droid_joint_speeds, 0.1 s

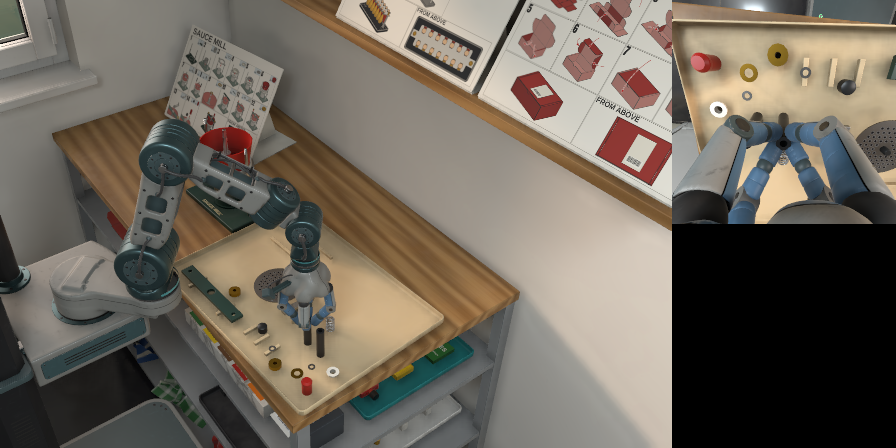R joints 49 -9 10 120 0 50 -90, 415 -335 81, 0 0 -100, 65 76 0, 13, tips 0 -16 157, 15 0 157, 0 16 157, -16 0 157. Torso joints 594. Base. Camera -220 -1282 1263, 47 62 -63, 80 -60 1

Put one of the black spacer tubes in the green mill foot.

[0.00, 0.00, -0.11, -0.06, 0.00, 0.17, 0.00, 1.00, 0.000, 0.000, 0.000, 0.000, 0.000, 0.000, 0.000, 0.000, 0.000, 0.000, 0.000, 0.000, 0.000, 0.000, 0.000, 0.00]
